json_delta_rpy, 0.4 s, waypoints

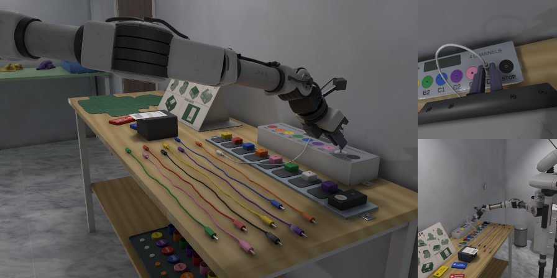R 1039 15 91, 69 20 -69, 28 -96 0, 11. Base. Camera 536 -773 368, 20 93 -30, 98 -21 0

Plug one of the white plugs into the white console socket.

{"arm": {"position": {"x": -0.8, "y": 0.2, "z": -17.5}, "rotation": {"roll": -0.2, "pitch": 1.5, "yaw": 0.0}, "grip": 0.00}, "base": {"forward": 0.1, "left": 0.0, "turn_left": 0.0}}
